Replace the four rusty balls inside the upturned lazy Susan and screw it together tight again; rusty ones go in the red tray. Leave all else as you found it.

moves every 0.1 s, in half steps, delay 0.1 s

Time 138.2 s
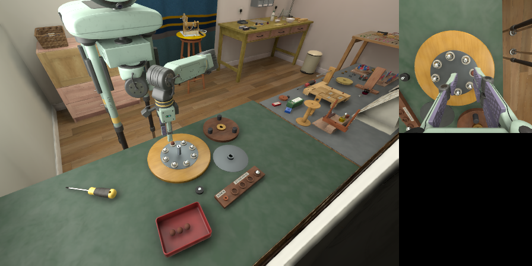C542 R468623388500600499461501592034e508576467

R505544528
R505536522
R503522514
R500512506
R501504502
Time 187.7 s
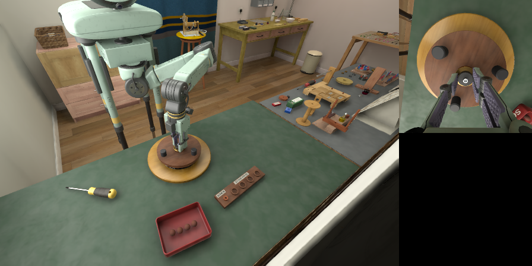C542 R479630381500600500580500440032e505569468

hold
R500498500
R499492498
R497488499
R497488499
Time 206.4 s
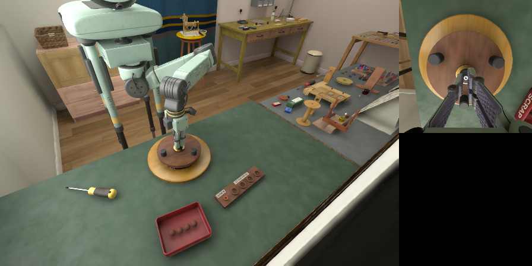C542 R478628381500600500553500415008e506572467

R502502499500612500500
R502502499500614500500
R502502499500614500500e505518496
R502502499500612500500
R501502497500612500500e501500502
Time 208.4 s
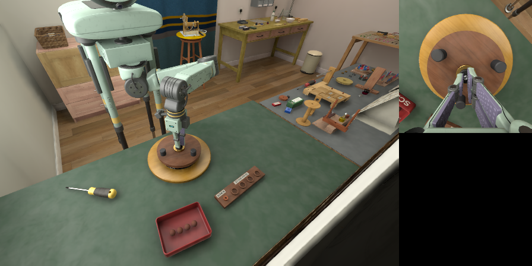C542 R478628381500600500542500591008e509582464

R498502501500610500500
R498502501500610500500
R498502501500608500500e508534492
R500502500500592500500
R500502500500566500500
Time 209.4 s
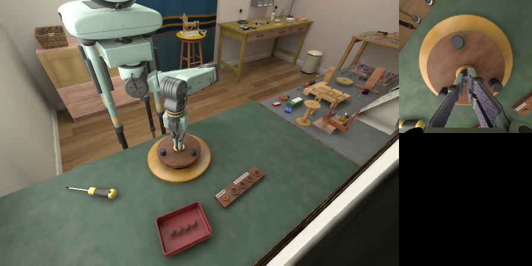C542 R478628381500600500598500479008e511589462

hold
hold
hold
hold
hold
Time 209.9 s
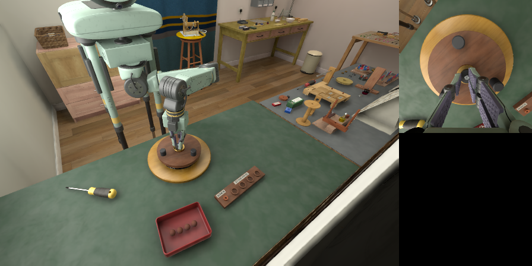C542 R478628381500600500598500479019e511589462

R502502499500484500500
R502498499500460500500
R502496499500434500500e492458512
R502496499500410500500e483426522
R500496500500396500500
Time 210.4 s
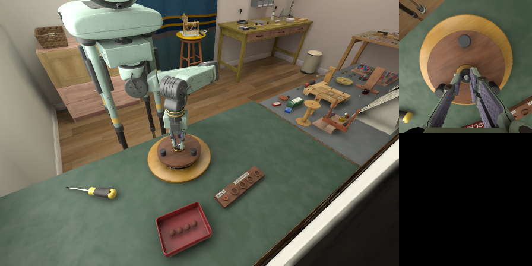C542 R478628381500600500600500505020e510585463

R500498500500390500500
R502500499500392500500e492476508
R502500499500394500500
R500500500500394500500
R500500500500392500500e492476506
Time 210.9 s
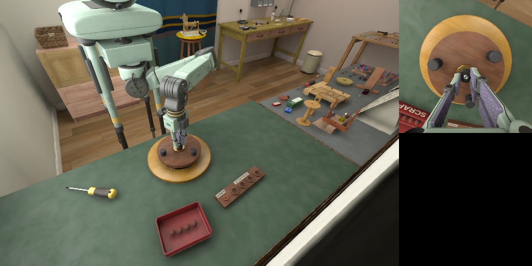C542 R478627381500600500551500586020e507572466

R502500499500392500500e503506501
R502500499498394501500e501504502
R500500500500392500500e503506501
R501500502500390500500e498498501
R500502500500394500500e502506499
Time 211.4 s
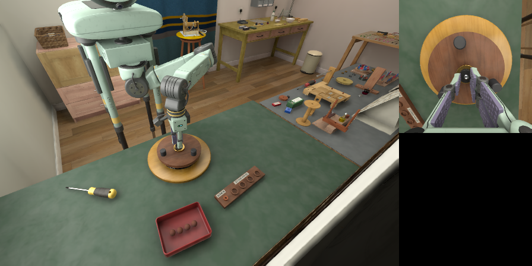C542 R478627381500600500454500589020e506570467

R501500502500394500500e498498501
R500500500500392500500e502504499
R501500502500390500500e496492502
R500500500500390500500e500500500
R501500502500392500500e498496501
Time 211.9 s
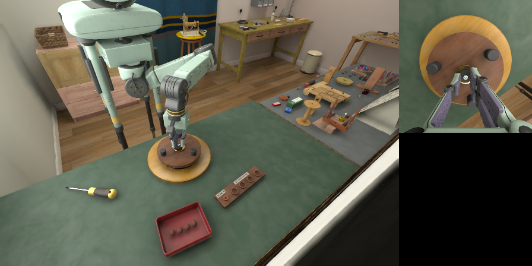C542 R479627381500600500400500510020e506570467

R500500500500392500500e502504499
R500500500500392500500e498496501
R498500501500394500500e500502500
R499500503500392500500e498496501
R498500501500392500500e502506499
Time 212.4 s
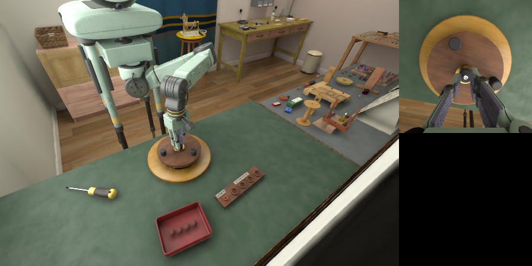C542 R478627381500600500438500421020e506570468

R500500500500390500500e499498498
R499502498500402500500e501504497
R500506500500422500500e504512494
R500508500500450500500
R500504500500476500500
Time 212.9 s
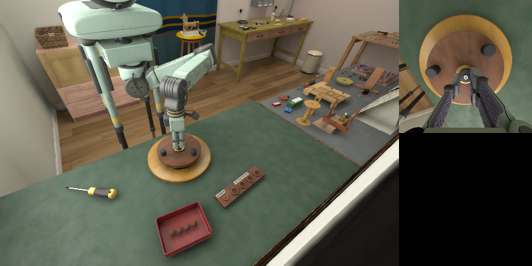C542 R478628381500600500524500403020e506571467

hold
hold
hold
R500504500500502500490
R500504500500502500490
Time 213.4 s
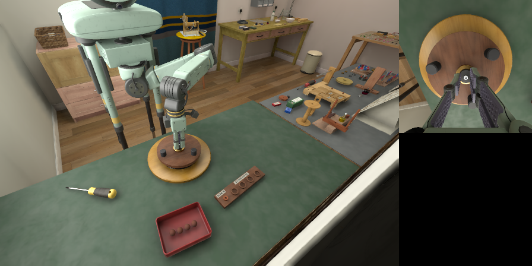C542 R478628381501600500534500406020e506571467

R500504500500502500490
R500504500500502500495
R500502500500504500500
R500502500500524500500
R500502500500550500500
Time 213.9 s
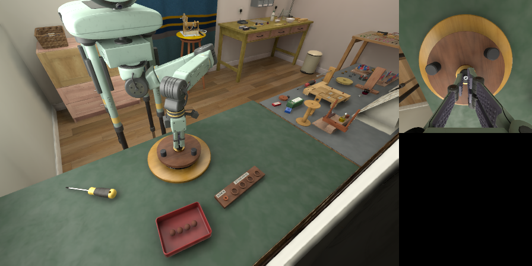C542 R478628381501600500533500406008e506571467

R500502500500578500500
R502502499500598500500
R502502499500608500500e515550489
R502502499500608500500
R502502499500608500500e503512497
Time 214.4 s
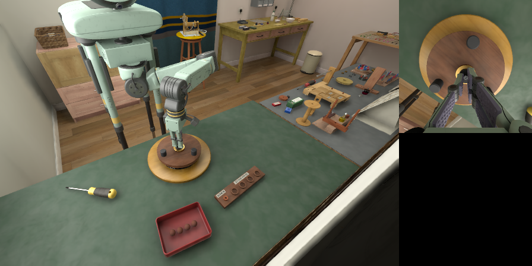C542 R478628381500600500463500407008e509579466

R502502499500606500500e500500500
R501502497500606500500e503510497
R499502498500608500500e500500500
R499502498500610500500
R499502498500606500500e498494501
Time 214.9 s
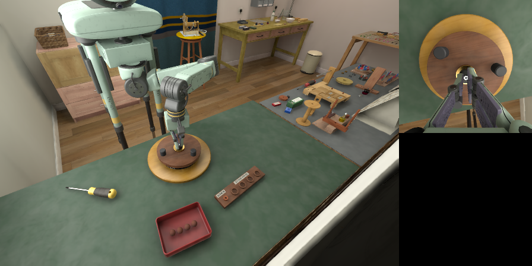C542 R479628381500600500402500481008e509582465

R499502498500608500500e500498500
R499502498500608500500e502506499
R499502498500606500500e500500500
R499502498500606500500
R497502499500606500500e498494501
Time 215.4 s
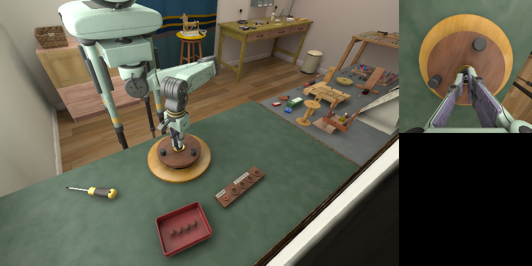C542 R479628381500600500430500572008e509582465

R497502499500606500500e498494501
R497502499500608500500e501504497
R498502501500608500500e500500500
R498502501500606500500
R498502501500604500500e498496501
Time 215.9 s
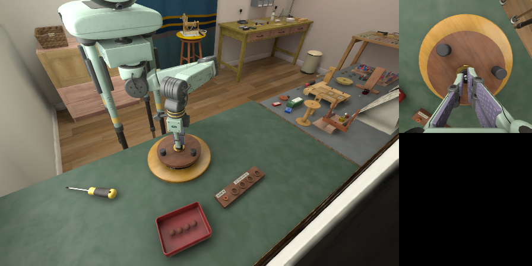C542 R478628381500600500522500597008e509582464

R498502501500604500500e499496503
R498502501500608500500e499494503
R498502501500610500500e500500500
R498502501500606500500
R500502500500588500500
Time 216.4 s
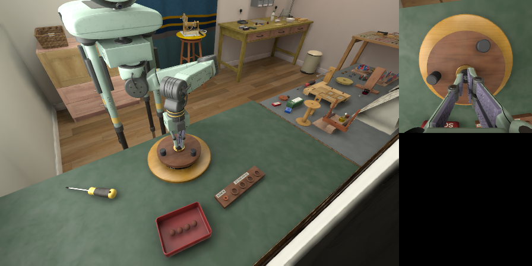C542 R478628381500600500593500536008e509581465

R500502500500564500500
R500502500500536500500
hold
hold
R500502500500500500514
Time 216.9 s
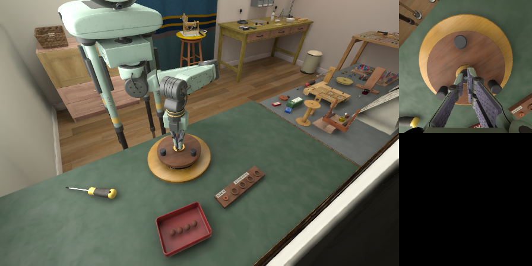C542 R478628381500600500599500486008e510586463

hold
hold
hold
hold
hold
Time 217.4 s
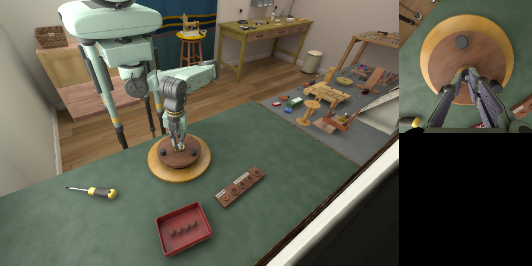C542 R477628381500600500599500485020e510586463

R504500498
R504490498
R504480498
R504480498
hold
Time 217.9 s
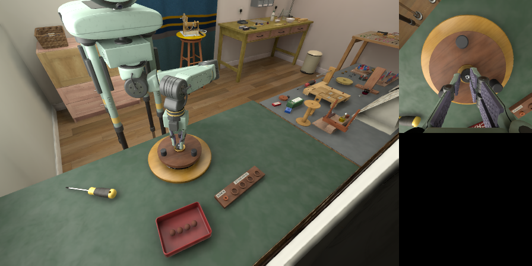C542 R478627381500600500599500486022e510585463

R500500500
hold
R498498501500500500538
R493488494
R485476489500496500500
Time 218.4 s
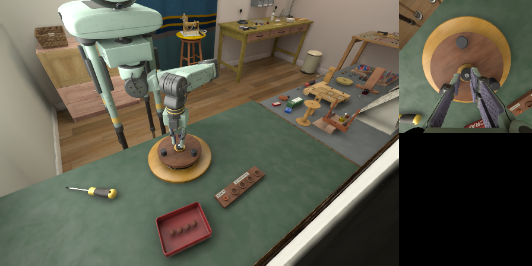C542 R478625381500600500599500486022e510585463

R469476478501476502500e493464473
R459484469502452504500
R456492466502428504500
R454496467502410506500
R454498467504402505500
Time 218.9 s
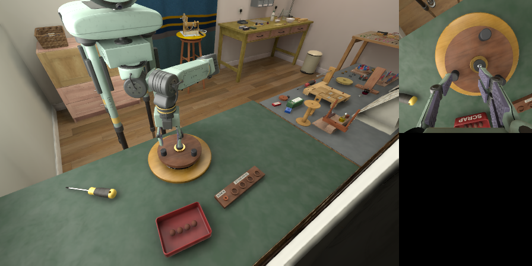C542 R471621376499600500599501511056e508576455

R454500467504398505500e486466460
R454500467506398504500e490480459
R456500466507398506500e495502452
R456500466507398506500e494506453
R454500467508396503500e493506451
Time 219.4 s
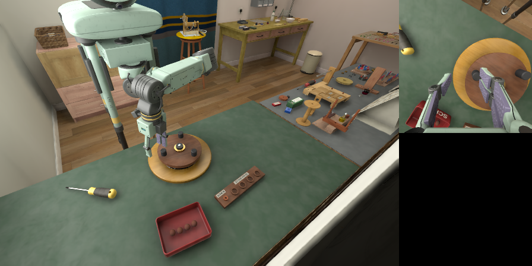C542 R457620366493600502543501590060e505568444

R455500469510400502500e491506452
R454500467510398504500e489502453
R456502466510398504500e489508453
R453500465512398504500e487504453
R454500467515400505500e485506452
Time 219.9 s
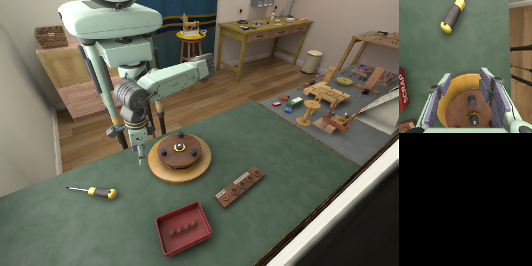C542 R445620357488599502452492587060e502570430

R454498467514398503500e483508453
R454500467516398502500e482504456
R456502466517402504500e481502458
R454504467519398503500e479500459
R457506468519400503500e479506459
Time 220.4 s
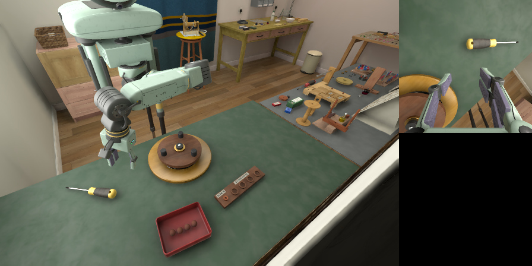C542 R432620348483598503402482511060e497570418

R457510468520402502500e480506461
R457518468522400502500e477498464
R460526471522402502500e481510465
R466530475522404502500e484510472
R469532478522410502500e483498479
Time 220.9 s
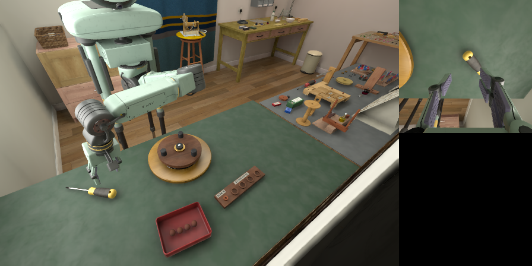C542 R421624339478597504434488426060e491572407

R475530482520424501500
R479524487511456500500
R487518488504482498500
R492510492500496500500
hold
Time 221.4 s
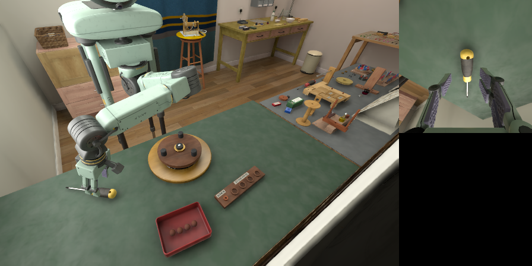C542 R415631335475597505482500402060e487571402

hold
R500500500
hold
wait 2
R500510500500498500500
R500524500
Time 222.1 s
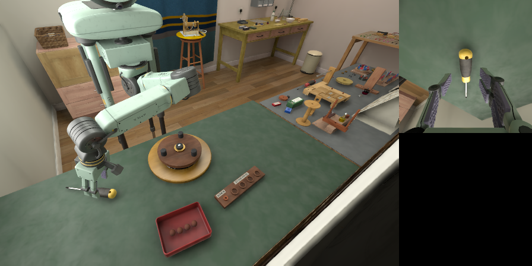C542 R414632334475597504483500401060e487571402

R500536500
R498540501
R500538500
R499532498500498500500
R500522500
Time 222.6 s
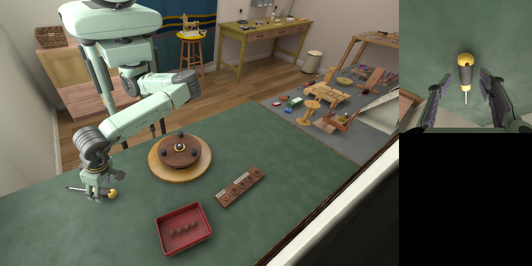C542 R414640334475597504484500401060e487575401

R500514500
R500506500
hold
hold
R500500500500500500460
R500500500500500500460
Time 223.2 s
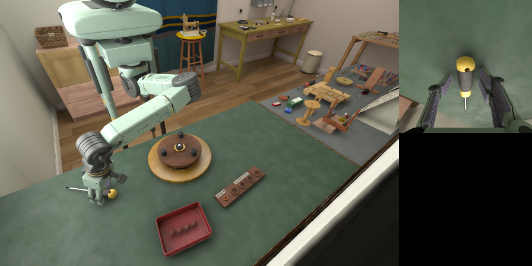C542 R414644334475597504485500401060e487576400

R500500500500500500460
R500500500500500500460
R500500500500500500460
R500500500500500500461
hold
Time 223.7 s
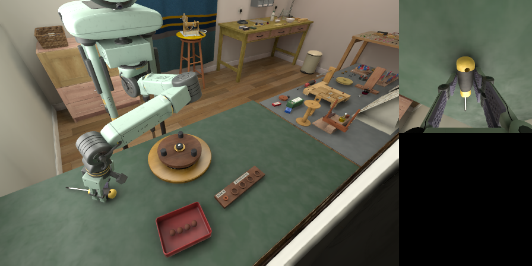C542 R414645334475597504485500401033e487576400

hold
hold
hold
R500498500
R500484500
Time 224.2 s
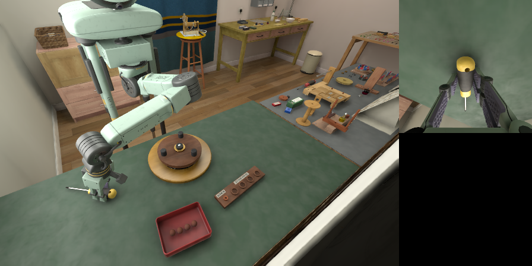C542 R414644334475597504485500401032e487576400

R503466501500502500500
R513448505499508498500
R527438513498518496500
R550436523496536491500e513482525
R572438533495552487500e525506529
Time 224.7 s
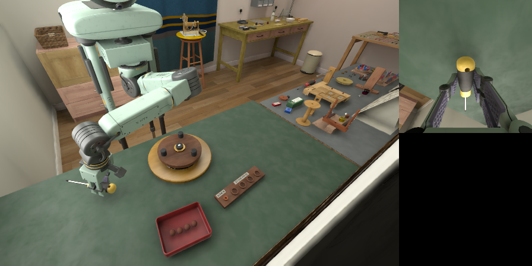C542 R417635336477597505478500402032e488571403

R582444537494560485500e530510535
R585448538494562485500e528498542
R581450538492564486500
R575450536491564489500
R572454533490564491500e525490557
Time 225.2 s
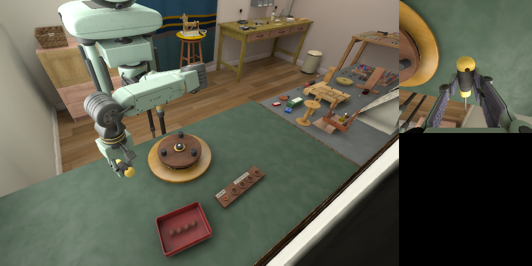C542 R438619345493600506431499428032e495571414

R569456532491566493500e524490557
R562458531491566495500
R558460530492566497500
R555464529490566498500
R550466527491562499500e519510553
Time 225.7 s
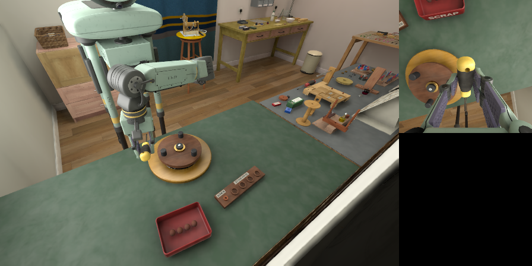C542 R455608354500600498402500481032e502570428

R548466528490564502500e514496559
R543468526490564502500e511496558
R540468524488566503500e510500556
R539470525489564505500e510506550
R537472526490562506500e509508548
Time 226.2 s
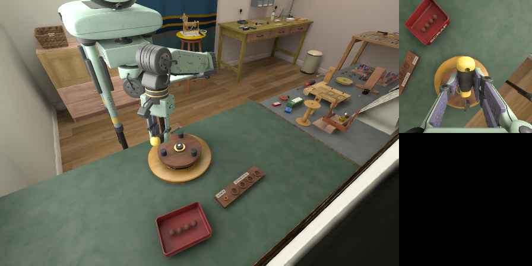C542 R468599361495599489408500540032e506572444

R532474526489564509500e506506545
R528474525486562514500e505508543
R527474528486562519500e504510542
R525474529485558526500e506516534
R520474528483554533500e505520528
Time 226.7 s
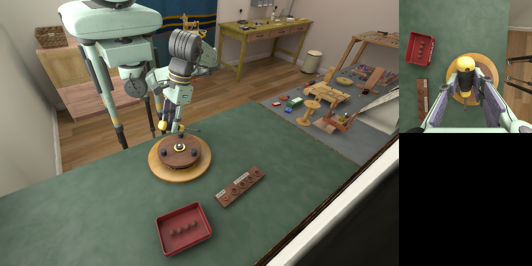C542 R476592368476596484445500584032e508574456

R515476531484546541500e505524524
R508478531486538549500e509538516
R503480529486526555500e513564512
R501482528488516561500e515582505
R497482525489508563500e511592511
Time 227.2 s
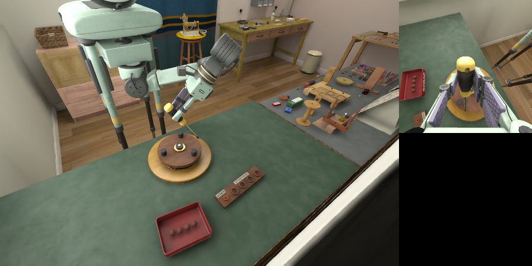C542 R480585376435575487481500598032e510584462

R496484521490502560500e505590522
R496488517492498549500
R496492512495498535500
R499498507497500519500
R499498503
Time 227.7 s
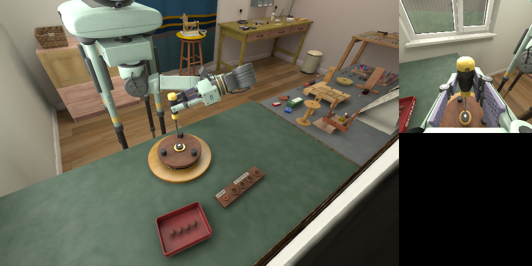C542 R479582381407534484483500599032e511605466

hold
hold
hold
R504514500500498500500
R507528501
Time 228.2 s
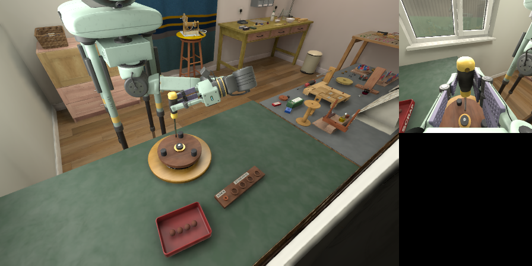C542 R479582382406531484483500599032e511607466

R509534501500498500500
R511536500
R509532501499498498500
R504528500
R501520502
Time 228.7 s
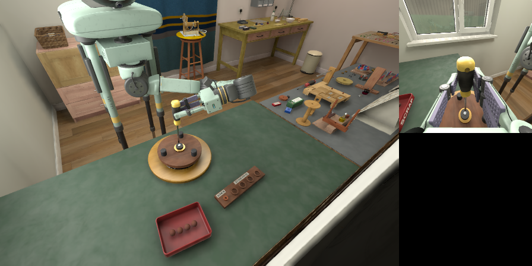C542 R481590382407532482481501598032e510613468

R500514500
R500508500500508500500
R501508497500518500500
R500508496502528499500
R500508496502530499500
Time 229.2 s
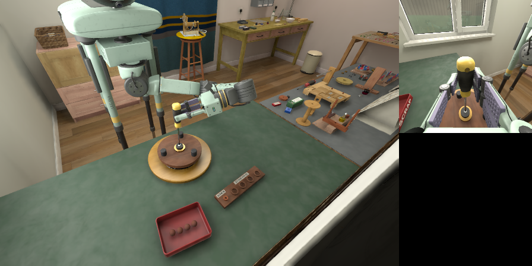C542 R481593382406531487487502599032e511614465

R498508496502532499500
R498508496499532498500e505466455
R496508495501530497500
R498508496502520499500e500386504
Re497398519
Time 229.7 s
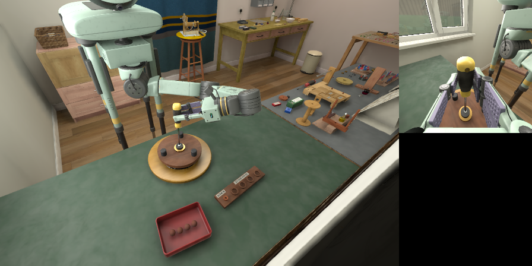C542 R482593381406531513515502599032e512606452

R501508502499502498500
hold
hold
R499492498e497478499
R497476499e496460500
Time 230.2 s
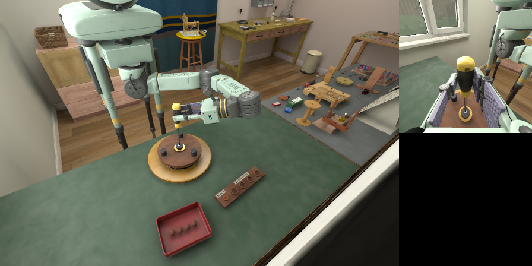C542 R481593381406531517519502598032e511594454

R492456501e494456500
R489448505e494468502
R490458502e496476500
R494470500500498500500
R501484493501484502500
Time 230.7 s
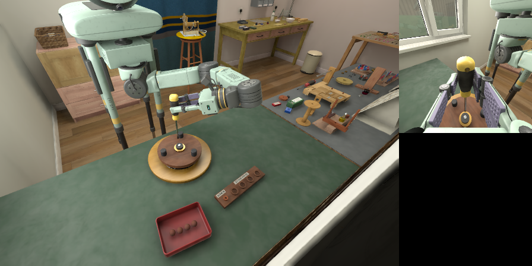C542 R480583381407532517519501598032e510585454

R508494488499466503500
R508500492498454501500e495496582
R503500501500448500500e487490605
R498500505500446500500
R498500505500444500500
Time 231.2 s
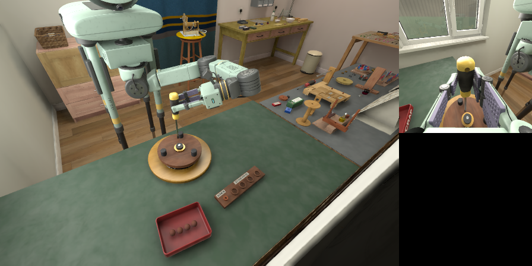C542 R480581380406532489488501599032e509583470

R500500504500446500500e460486614
R498498505500446500500
R498500505500446500500
R498500505500446500500
R497500503500446500500e430472592
